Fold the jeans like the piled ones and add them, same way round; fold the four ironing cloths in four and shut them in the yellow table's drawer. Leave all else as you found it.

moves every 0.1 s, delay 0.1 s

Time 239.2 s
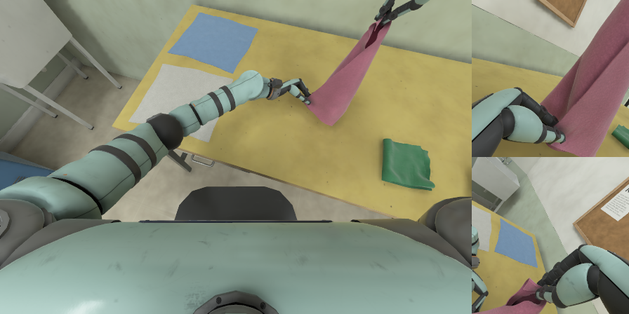C572 R568548336486597522448474582000t513532605i518542605m503539604e628520248 L558609336579534449446500416000t513467606i518456606m504457606e453588294 E500563

Lt503467486i497520491m501509494
Lt506458477i496527485m501512491
hold
hold
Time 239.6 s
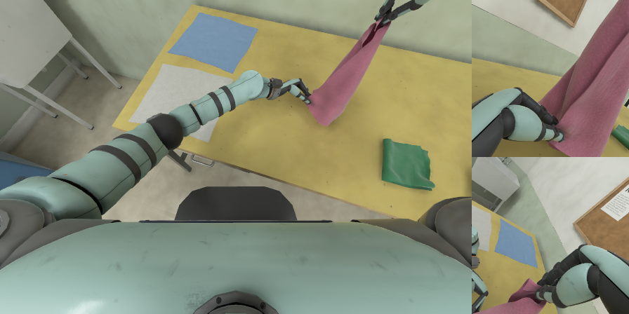C572 R568548336486597522448474582000t513532605i518542605m503538604e628520248 L558609336579534449446500416000t511464605i518457606m505457606e453588294 E500563

hold
L497497499t508462478i496524486
L491495500502500502500e489495507
L484493500503500504500e479491511
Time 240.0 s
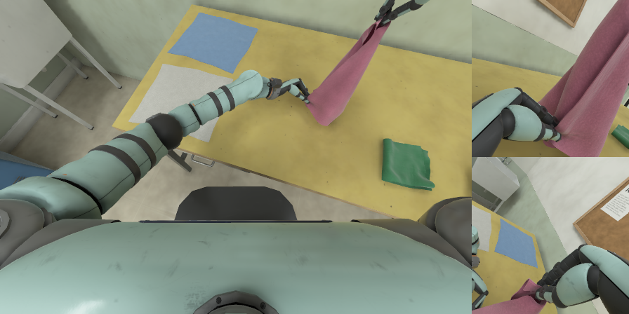C572 R568548336486597522448474582000t513532605i518542605m503538604e628520248 L558609336579535449446500416000t509462605i518460605m503456606e453588294 E500563

L479491499503500505500
L476490499504500506500
L475489499505500507500
L476490499504500506500
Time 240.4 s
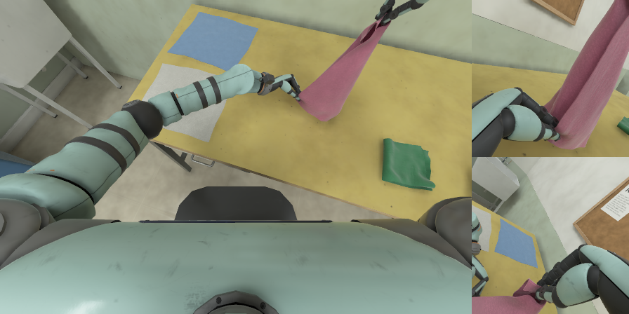C572 R568548336486597522448474582000t513533605i518542605m503538604e628520248 L549606336576544452446500416000t509461604i518461604m503456606e441583299 E500563

L478491499503500506500
Ri496476486 L482492499503501505500
L489495499502501503500
hold
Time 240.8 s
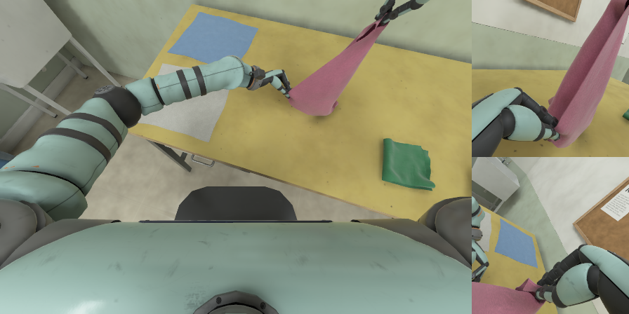C572 R568548336486597522448474582000t514533605i518542606m503538603e628520248 L540603337572553454446500416000t508460604i518461604m503455606e431575303 E500563

hold
hold
L499498498
hold
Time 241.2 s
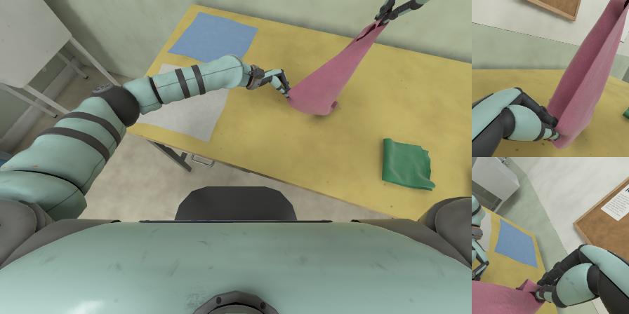C572 R568548336486597522449474582000t514533605i519542606m503538603e628520248 L540603336571553454446500416000t508460604i518461604m503455606e430575303 E500563

hold
hold
hold
hold
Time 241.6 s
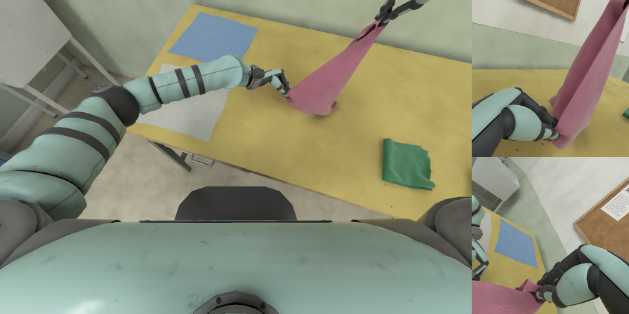C572 R568548336486597522448474582000t514533605i519542606m503538603e628520248 L540603336571553454446500416000t508460604i518461604m503455606e430575303 E500563

hold
hold
hold
hold
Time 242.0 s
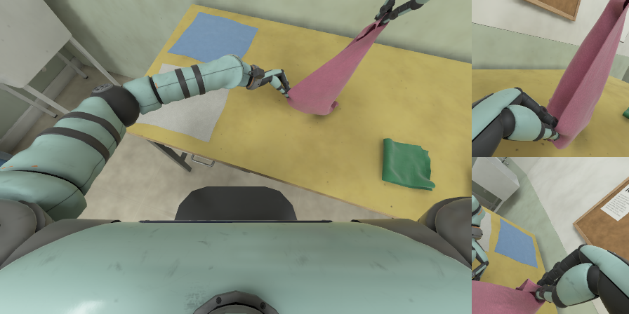C572 R568548336486597522448474582000t514533605i519542606m503538603e628520248 L540603336571553454446500416000t508460604i518461604m503455606e430575303 E500563

hold
hold
hold
hold
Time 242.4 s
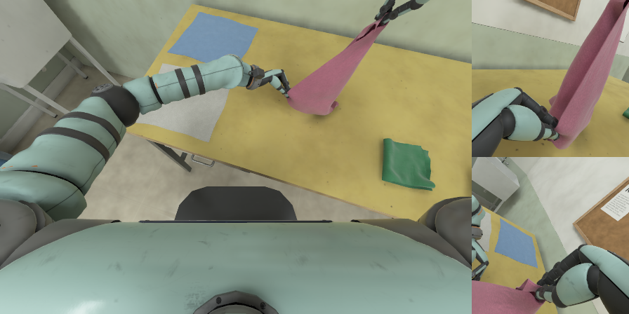C572 R568548336486597522448474582000t514533605i519542606m503538603e628520248 L540603336571553454446500416000t508460604i518461604m503455606e430575303 E500563

hold
hold
hold
hold
